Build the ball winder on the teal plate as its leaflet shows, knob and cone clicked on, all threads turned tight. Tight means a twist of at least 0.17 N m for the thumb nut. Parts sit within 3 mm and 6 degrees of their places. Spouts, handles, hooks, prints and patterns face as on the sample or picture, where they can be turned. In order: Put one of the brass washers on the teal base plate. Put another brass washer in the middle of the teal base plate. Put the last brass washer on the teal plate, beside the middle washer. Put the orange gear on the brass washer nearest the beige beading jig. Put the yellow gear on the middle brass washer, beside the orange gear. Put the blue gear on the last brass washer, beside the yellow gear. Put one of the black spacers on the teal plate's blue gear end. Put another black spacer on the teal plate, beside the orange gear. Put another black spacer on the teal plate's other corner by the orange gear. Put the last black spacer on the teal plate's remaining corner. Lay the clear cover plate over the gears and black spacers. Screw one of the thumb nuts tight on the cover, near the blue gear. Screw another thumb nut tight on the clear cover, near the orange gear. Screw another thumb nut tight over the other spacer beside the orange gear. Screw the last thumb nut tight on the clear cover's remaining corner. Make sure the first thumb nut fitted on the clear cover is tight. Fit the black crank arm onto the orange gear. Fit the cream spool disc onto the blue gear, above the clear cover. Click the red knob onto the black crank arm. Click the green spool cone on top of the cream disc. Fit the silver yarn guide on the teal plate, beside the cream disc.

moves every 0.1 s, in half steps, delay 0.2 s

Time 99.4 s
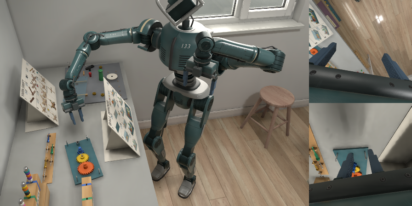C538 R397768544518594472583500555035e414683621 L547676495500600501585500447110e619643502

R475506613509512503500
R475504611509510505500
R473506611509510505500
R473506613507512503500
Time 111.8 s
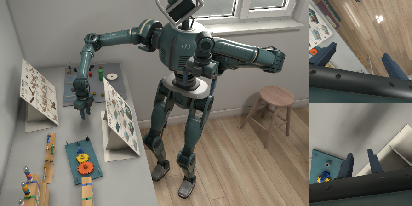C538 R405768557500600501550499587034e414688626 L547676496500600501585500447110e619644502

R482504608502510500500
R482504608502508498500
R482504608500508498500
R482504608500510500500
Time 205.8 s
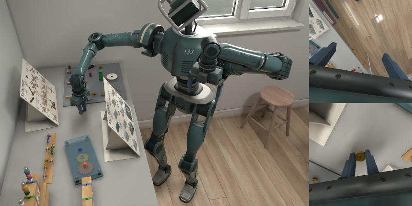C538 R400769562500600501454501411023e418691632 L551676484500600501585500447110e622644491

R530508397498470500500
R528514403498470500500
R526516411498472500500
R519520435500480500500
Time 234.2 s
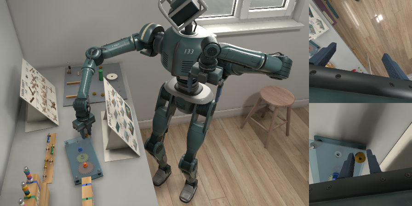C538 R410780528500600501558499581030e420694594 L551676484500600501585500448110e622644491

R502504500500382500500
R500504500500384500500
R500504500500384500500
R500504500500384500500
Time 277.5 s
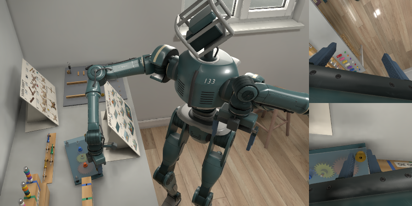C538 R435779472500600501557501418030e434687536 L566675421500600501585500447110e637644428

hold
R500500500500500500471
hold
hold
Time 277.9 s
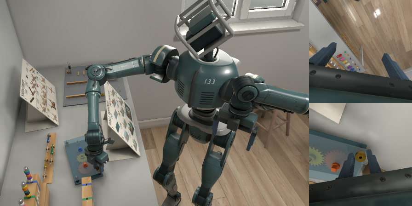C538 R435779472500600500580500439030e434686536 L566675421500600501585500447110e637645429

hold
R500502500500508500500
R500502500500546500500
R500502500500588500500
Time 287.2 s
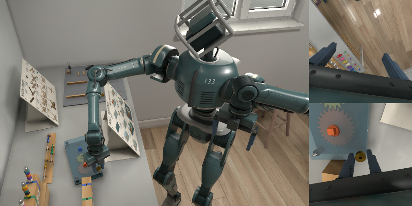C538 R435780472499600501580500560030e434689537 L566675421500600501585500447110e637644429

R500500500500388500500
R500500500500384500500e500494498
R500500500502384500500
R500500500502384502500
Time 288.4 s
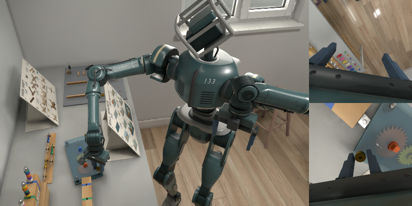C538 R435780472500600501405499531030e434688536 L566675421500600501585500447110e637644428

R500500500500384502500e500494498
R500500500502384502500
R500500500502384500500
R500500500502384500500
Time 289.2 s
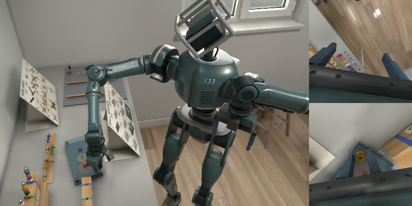C538 R435780472499600501478501402030e434688536 L566675421500600501585500447110e637644428

R500500500502384500500
R500500500502390500500
R500500500500430500500
hold
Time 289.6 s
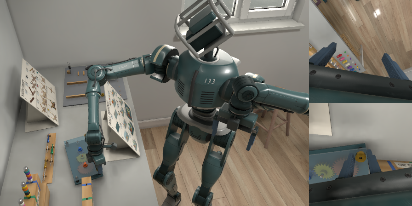C538 R435780472500600501557501418030e434687536 L566675421500600501585500447110e637644428

R500500500500496500500
R500500500500500500471
hold
hold
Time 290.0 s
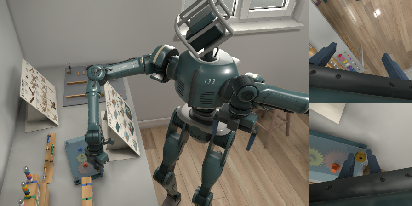C538 R435780472500600501579501439030e434687536 L566675421500600501585500447110e637644428

hold
R500500500500508500500
R500500500500546500500
R500500500500588500500e500498498
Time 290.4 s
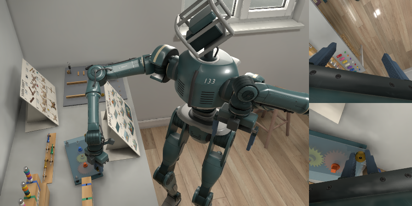C538 R435780472500600501579500439022e434687536 L566675421500600501585500447110e637644428

R500500500500610500500
R500500500500614500500
R500500500500616500500e500498500
R500500500500616500500
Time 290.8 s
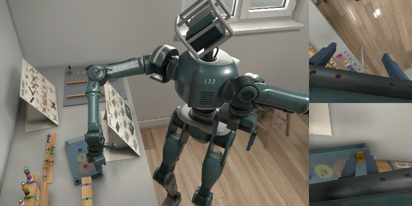C538 R435780472500600501539501408022e434687536 L566676421500600501585500447110e637645429

R500500500500616500500
R500500500498616500500
R500502500498616500500e500498500
R500502500498616500500
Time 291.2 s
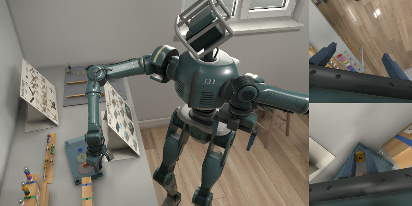C538 R435780472500600501458501409022e434687536 L566675421500600501585500447110e637645429

R500502500498616500500
R500502500498616500500
R500502500498616500500
R500502500498616500500e500498500
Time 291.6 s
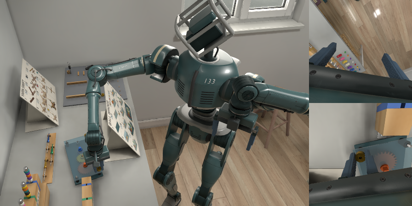C538 R435780472500600501405500470022e434688536 L566675421500600501585500447110e637644429

R500502500500616500500
R500502500500616500500
R500500500500616500500
R500500500500616500500
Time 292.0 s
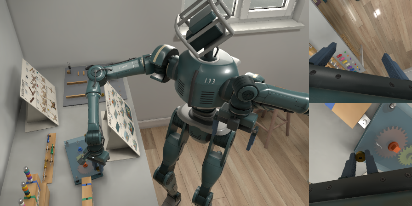C538 R435780472500600501413499550022e434688536 L566675421500600501585500447110e637644428

R500500500498616500500
R500500500498616500500e500500498
R500500500500616500500
R500500500500612500500
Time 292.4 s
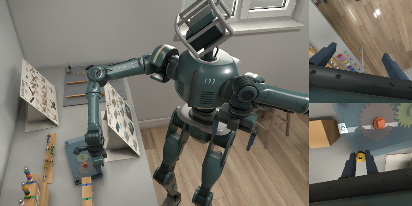C538 R435780472500600501478499598022e434689537 L566675421500600501585500447110e637644428

R500500500500586500500
R500500500500558500500
R500500500500542500500
R500500500500540500500
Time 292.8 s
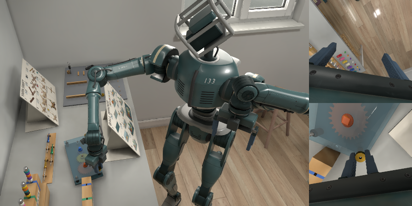C538 R435780472500600501550499586022e434689537 L566675421500600501585500447110e637644428

R500500500500540500500
R500500500500536500510e500494498
R500500500500524500508
hold
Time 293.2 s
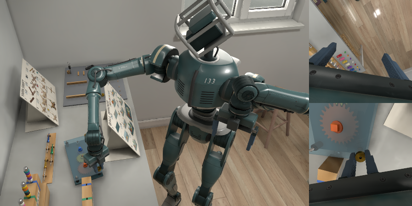C538 R435780472500600501573499568022e434690537 L566675421500600501585500447110e637644428

hold
hold
hold
R500500500500454500500
R500502500500408500500
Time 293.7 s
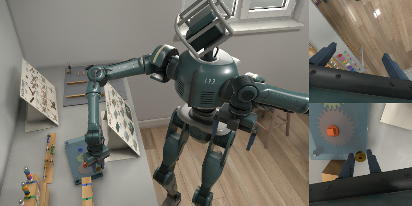C538 R435780472500600501580499560030e434689536 L566675421500600501585500447110e637644428

R500502500500386502500
R498502500500384502500
R498502500500384500500
R498502500500384500500e500496498
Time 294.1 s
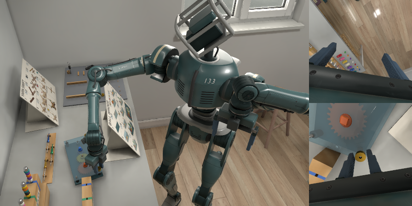C538 R435780472500600501540499592030e434689537 L566675421500600501585500447110e637644428

R498502502500384502500
R498502500500384502500
R498502500500384500500
R500502500502384500500
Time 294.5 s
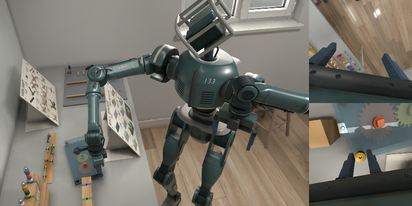C538 R436780472500600501459499591029e434688536 L566675421500600501585500447110e637644428

R500502502502384500500e500492498
R500502500500384500500
R500502502500382500500
R500502502502384502500
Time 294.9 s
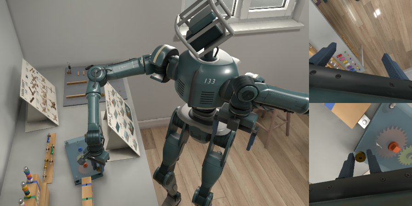C538 R435780472500600501405499532030e434688536 L566675421500600501585500447110e637644429

R500502502502384502500
R500502500500384500500
R500502502500384500500e500496500
R498502502500384502500
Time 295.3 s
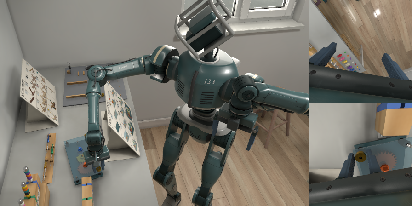C538 R435780472499600501413500451030e434688536 L566675421500600501585500447110e637645429

R498502500502384502500
R498502500502384500500
R498502500500384500500
R500502500500384500500e500494498
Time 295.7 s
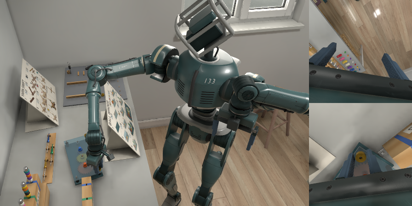C538 R436780472499600501477501403030e434687536 L566675421500600501585500447110e637644428

R500502500500384502500
R498502498500390502500
R498502500500430500500
R500502502502472500500
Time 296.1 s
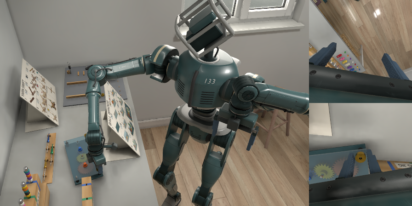C538 R436780472499600501557501418030e434687535 L567675421500600501585500447110e637645429

hold
R500502500500500500470
hold
hold
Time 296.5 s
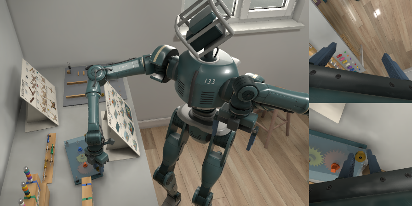C538 R435780472500600501580501440030e434687535 L566675421500600501585500447110e637644429

hold
R500502500500508500500
R500502500500548500500
R500502500500590500500
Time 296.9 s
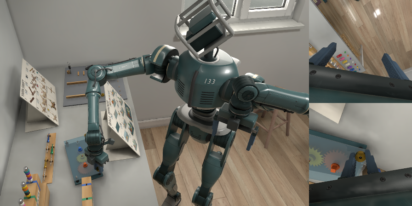C538 R435780472500600501580501440023e434687536 L566675421500600501585500447110e637644429

R500502500500612500500e501498496
R500502500500618500500
R500502500500618500500
R500502500498616500500
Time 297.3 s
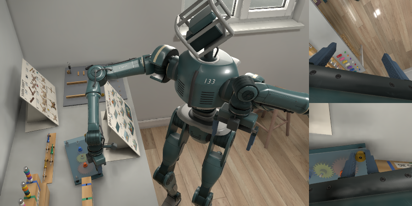C538 R435780472500600501540501408023e434687535 L566675421500600501585500447110e637644428

R500502500498616500500
R500502500500616500500e500498498
R500502500500616500500
R500502500498616500500
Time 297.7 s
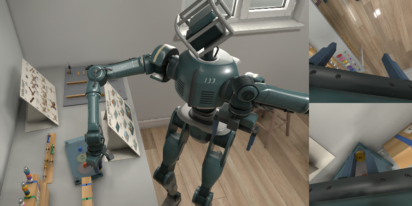C538 R435780472500600501458501409022e434688536 L566675421500600501585500447110e637644428

R500502500498618500500
R500500500498618500500
R500500500500616500500
R500500500500616500500e500496500
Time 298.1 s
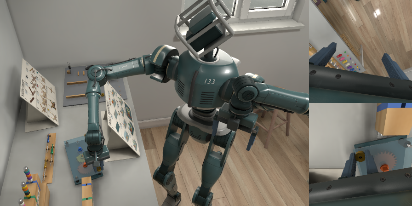C538 R435780472500600501405500469022e434688536 L566675421500600501585500447110e637644429

R500500500500616500500
R500500498500618500500
R500500500500618500500
R500500500500616500500
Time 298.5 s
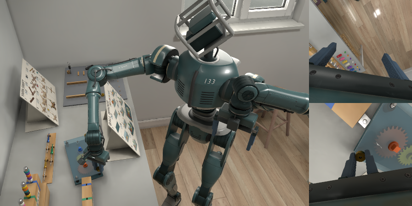C538 R435780472500600501413500549022e434688536 L566675421500600501585500447110e637644429

R500500500500616500500e500496500
R498500500500620500500
R498500500498620500500
R498500500500620500500
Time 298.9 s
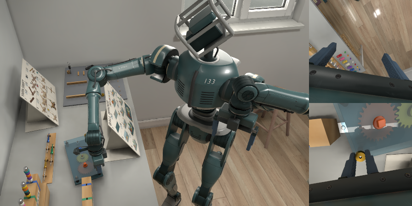C538 R436780472500600501477499597022e434688536 L566675421500600501585500447110e637644429

R500500500500618500500
R500500500498610500510
R500500500500572500507
hold
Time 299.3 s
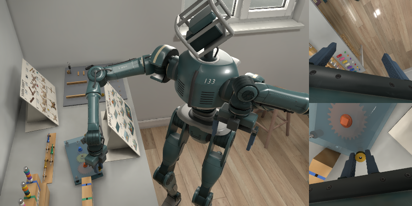C538 R435780472500600501557499582023e434689537 L566675421500600501585500447110e637644429

hold
R500500500500492500500
R500500500500454500500e500490498
R500500500500412500500
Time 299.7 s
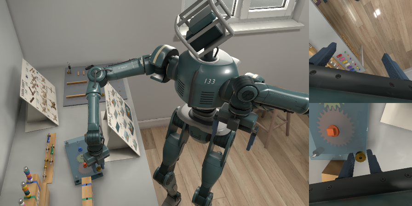C538 R435780472500600501580499560030e434690537 L566675421500600501585500447110e637644429

R502500498500388502500
R502500500500384500500
R500500500500384500500
R498500500500386500500
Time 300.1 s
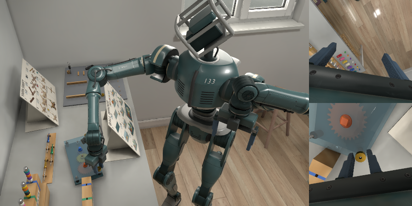C538 R435780472500600501539499592030e434689536 L566675421500600501585500447110e637644429

R500500500500384500500e500492498
R500502500500384500500
R500502500500384502500
R498502500500384502500
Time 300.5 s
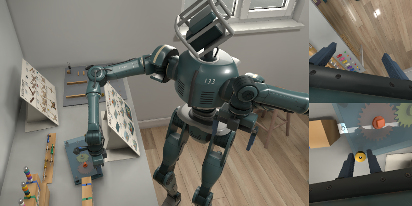C538 R435780472500600501459499591030e434688536 L566675421500600501585500447110e637644429

R500500500502384500500
R500500502502392500500
R500502500500430500500
hold
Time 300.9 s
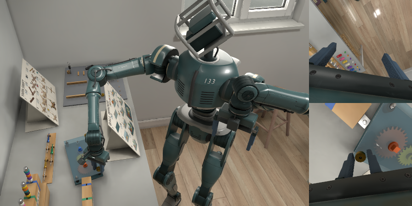C538 R435780472500600501405499531030e434688536 L566675421500600501585500447110e637644428

R500500500500496500500
R500500500500500500470
hold
hold
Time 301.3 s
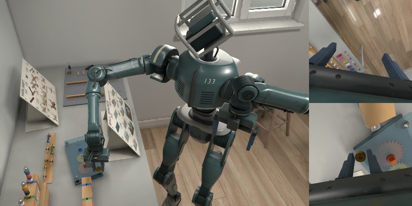C538 R435780472500600501400500500030e434688536 L566675421500600501585500447110e637644429

hold
R500502500500508500500
R500502500500546500500e501496494
R500502500500588500500
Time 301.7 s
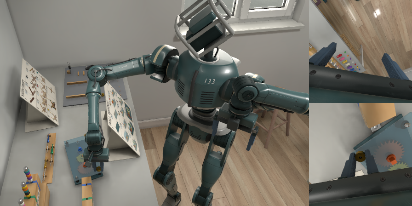C538 R435780472500600501400500500023e434688536 L566675421500600501585500447110e637644429

R500500500500610500500
R500500500500618500500
R500500500500620500500
R500500500500620500500e500498498
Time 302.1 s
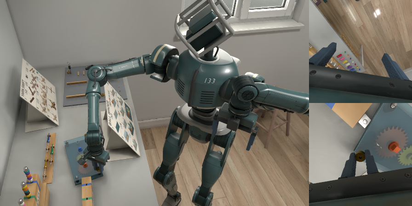C538 R435780472500600501413499549023e434688536 L566675421500600501585500447110e637644428

R500500500500618500500
R500500500500616500500
R500500500500618500500
R500500500498618500500
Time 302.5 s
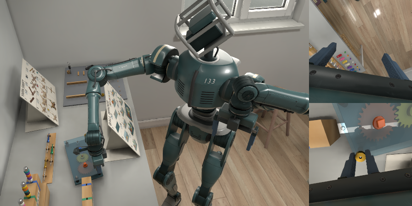C538 R435780472500600501478499598023e434688536 L566676421500600501585500447110e637644428

R500500500500616500500e500500500
R500500500500610500500
R500500500500572500500
hold
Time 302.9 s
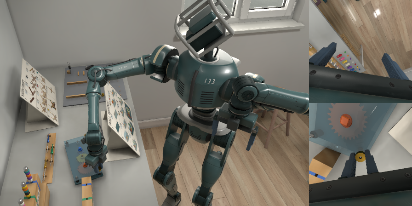C538 R435780472500600501557499582022e434689536 L566675421500600501585500447110e637644428

R500500500500508500500
hold
hold
R500500500500518500500
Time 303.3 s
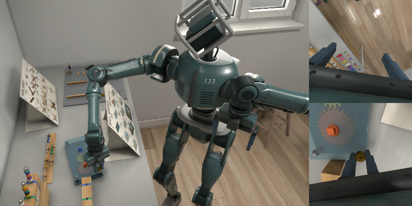C538 R435780472500600501580499561022e434689537 L566675421500600501585500447110e637644429

R500500500500532500500
R500500500500528500500
hold
hold
